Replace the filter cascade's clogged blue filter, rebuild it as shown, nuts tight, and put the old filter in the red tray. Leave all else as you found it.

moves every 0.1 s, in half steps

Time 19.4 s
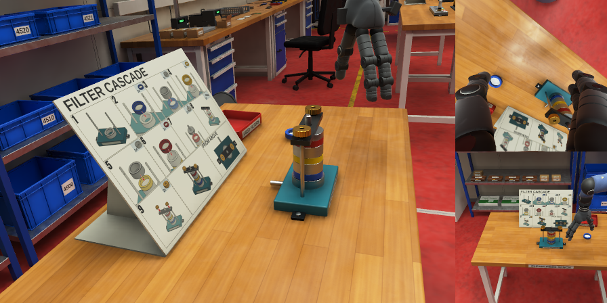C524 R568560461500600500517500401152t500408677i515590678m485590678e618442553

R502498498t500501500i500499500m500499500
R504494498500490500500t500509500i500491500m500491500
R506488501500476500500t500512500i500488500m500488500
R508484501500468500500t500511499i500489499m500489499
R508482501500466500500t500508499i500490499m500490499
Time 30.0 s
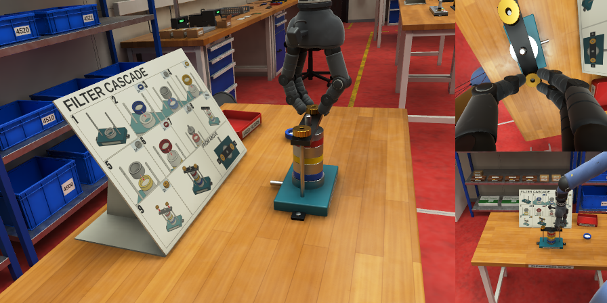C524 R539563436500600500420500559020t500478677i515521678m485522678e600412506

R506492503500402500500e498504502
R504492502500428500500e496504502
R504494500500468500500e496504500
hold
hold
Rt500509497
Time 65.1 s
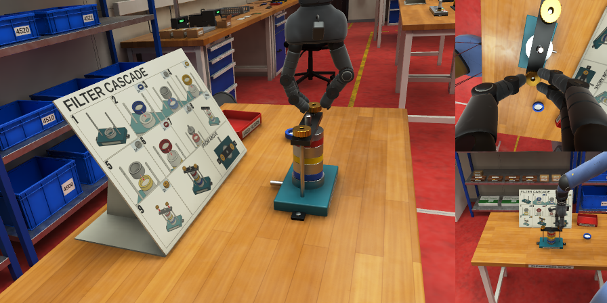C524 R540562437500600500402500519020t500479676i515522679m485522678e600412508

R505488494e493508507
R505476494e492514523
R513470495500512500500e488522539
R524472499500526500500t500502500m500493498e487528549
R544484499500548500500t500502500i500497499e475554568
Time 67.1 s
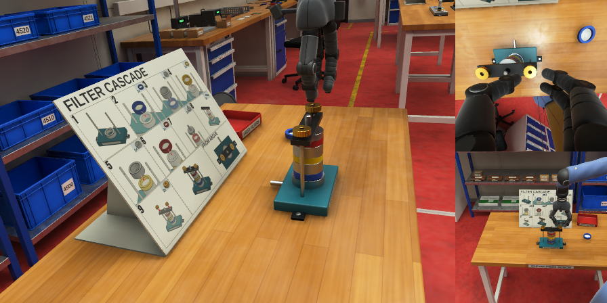C524 R540555437500600500552500585038t500469677i515530678m485529678e589436529

R494506497500592500500
R496508500500594500500
R496510500500594500500e485532506
R500512500502594500500
R500510498502594500500
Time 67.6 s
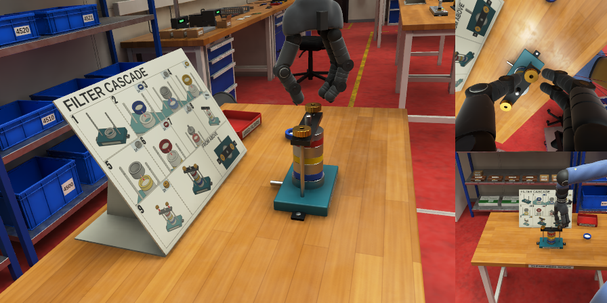C524 R539558437500600500599500515038t500469677i515530678m485529678e586443531

R502512496500594500500
R502514498500594500500e489530507
R502514500502588500500e499496492
R502510498502576502500e505478486
R504504496500546502500e503488492
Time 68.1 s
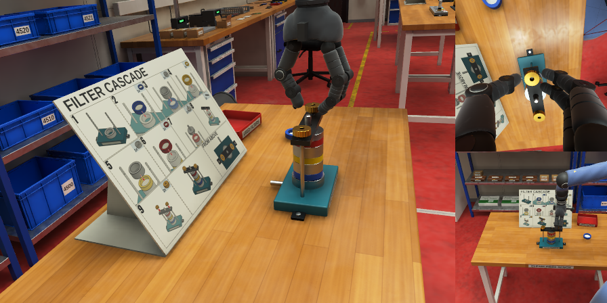C524 R538562437500600500581500441038t500469677i515530678m485529678e584446531

R504500498500518500500
hold
hold
R502498498500496500500t500503500i500497500m500497500
Rt500512500i500489500m500488500
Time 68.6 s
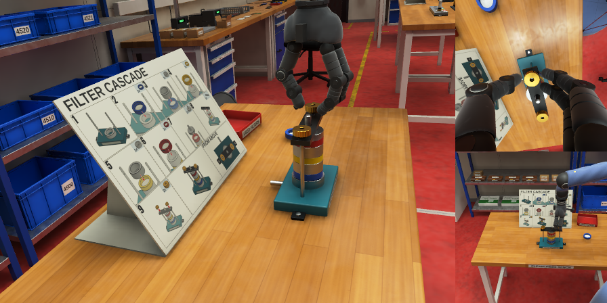C524 R538562437500600500579500439035t500471677i515528678m485528678e585445531

R502496498500496500500i500488500
R502498498500488500500t500503499i500498499m500498499
R502498496500456500500t500504497i500499498m500499498
R502498496500424500500t500508496i500496497m500496497e505484490
R502496496500406500500
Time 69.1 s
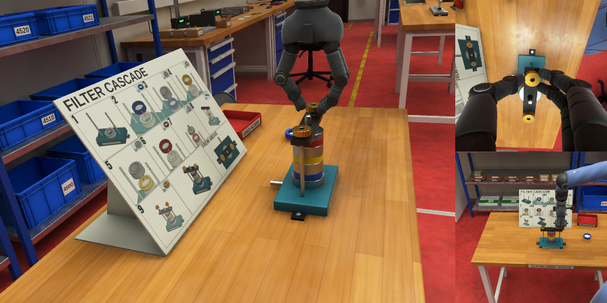C524 R538562437501600500594500466023t500477676i515523677m485522677e585443529

R502496496500400502500i500494499m500495499
R502496496498398502500e507476487
R502496496500400500500m500495499
R505496494500400500500t500507498m500494499
R504496496500400500500i500493498e510476485
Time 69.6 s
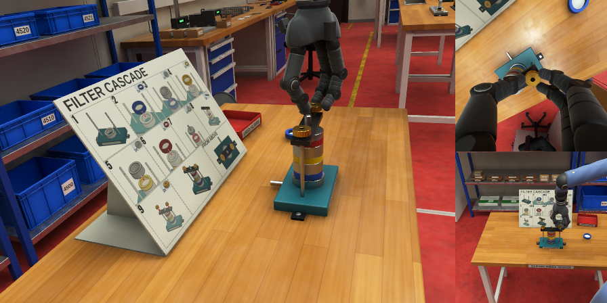C524 R539562436500600500578500563021t500478675i515523678m485521678e588436526

R502496496500400500500
R504496496500398500500
R504496496498398500500e510474483
R502496496498400500500
R504494496500400500500
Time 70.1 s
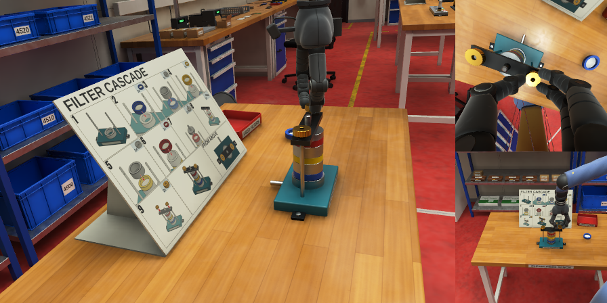C524 R539562436500600500504500600021t500478676i515523678m485521678e591428521

R504496496500398500500e512474479
R504496496498400500500
R504496498498398500500
R504496498498400502500e514474477
R504496498498400502500
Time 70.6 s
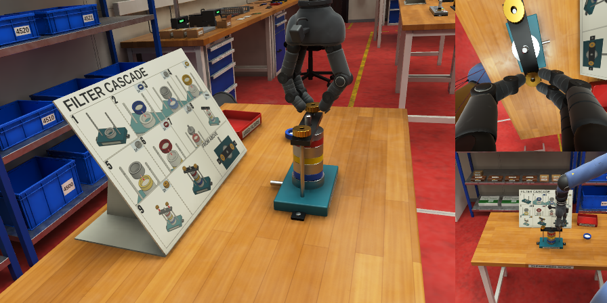C524 R540562437500600500416500555021t500478676i515523678m485522678e595419515

R504494496500406500500
R502496496500440500500
hold
R502496496
R502496496500500500500
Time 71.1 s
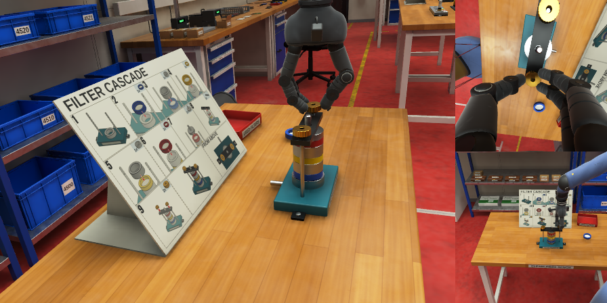C524 R540562437500600500402500521021t500478676i515522678m485522678e598416511

hold
hold
R503484494e495510514
R505470494500504500500e493518529
R515466495500516500500e489526543
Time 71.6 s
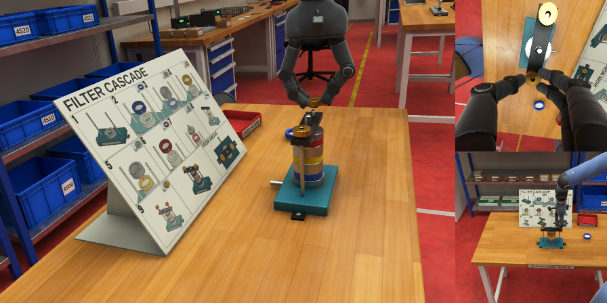C524 R540559436500600500403500523021t500478676i515522678m485521678e598417514

R528476499500532500500e484538553
R551488497500556500500e468570571
R569500497500576500500e459596580
R570508499500584498500e467582561
R569514497500586498500e482550534
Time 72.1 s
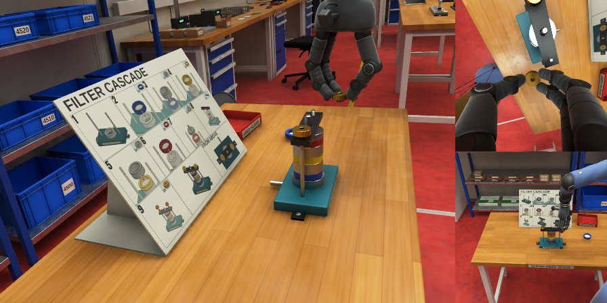C524 R554558436500600499433500574021t500478676i515522678m485521678e592433532

R563518493502586498500
R557524494502584498500
R549530497500584500500
R540540500500586500500e484538514
R532546499500586498500e481542506
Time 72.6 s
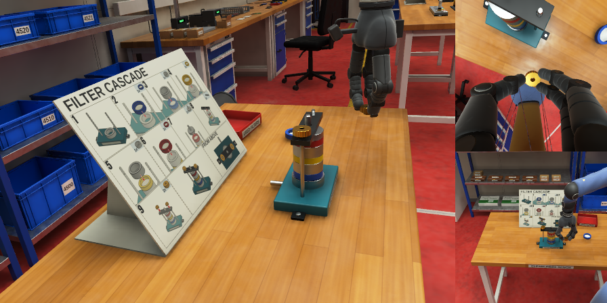C524 R567567436500600500507500600021t500478676i515522678m485521678e588441535

R526556497500588498500e478548502
R520564498500590500500
R512574499500594500500
R506580499500594500500
R504578498502588500500e474566495
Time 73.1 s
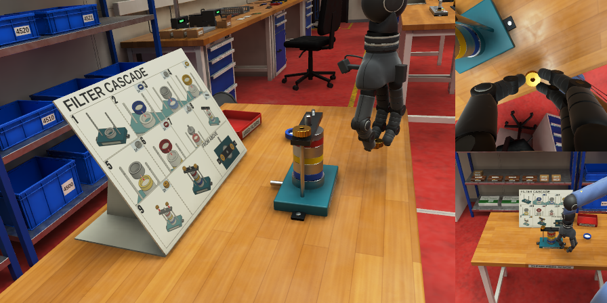C524 R570586436501600500579500561021t500478676i515522678m485521678e581457535

R504568498502578500500e480554496
R504554498500564502500e486548499
R504542500500552502500
R502526500500536502500
R502516498500522500500
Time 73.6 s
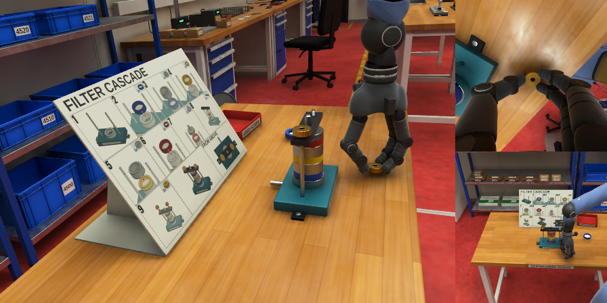C524 R570599436500600500599500516021t500478676i515522678m485521678e577469534

R502506498500510500500
R502500498
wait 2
R502498498500498500500t500504499i500495498m500496498
R502496498500496500500t500501500i500498500m500499500
R502496498500498500500t500499500i500501500m500501500
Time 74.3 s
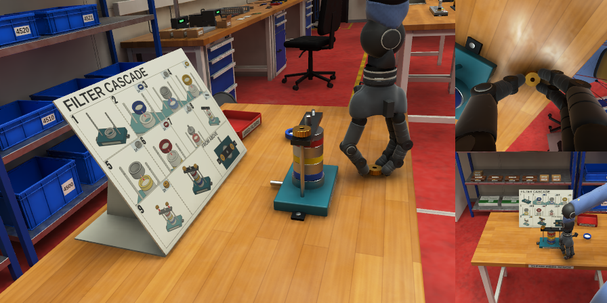C524 R570600436501600500599499515022t500477676i515522677m485521677e577470534

R502492498500504502500t500498499i500503500m500503500
R502484498500512502500t500497500i500504500m500504500
R502472498502520500500t500496500i500505500m500505500
R502454498502532500500t500495500m500505500
R502434498500546500500t500496500i500503500m500504500e513470513
